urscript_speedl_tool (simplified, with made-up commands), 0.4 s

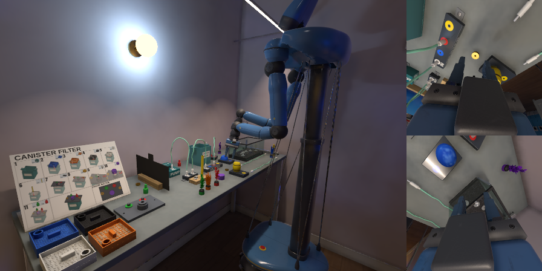R 269 298 1646, -16 95 27, -38 -31 87, 43. L 202 388 1385, -19 98 1, 94 18 -29, 43. Base. Camera 1294, 0 17 99, 100 -3 0

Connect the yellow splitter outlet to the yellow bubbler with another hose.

right: speedl(in_tool([-0.184, -0.011, -0.052, -0.07, -0.32, -0.62]), a=5)
right: rq_move(138)
left: speedl(in_tool([0.068, 0.056, -0.014, 0.08, -0.48, 0.46]), a=5)
left: rq_move(139)
set_base([0.000, 0.000, 0.000])
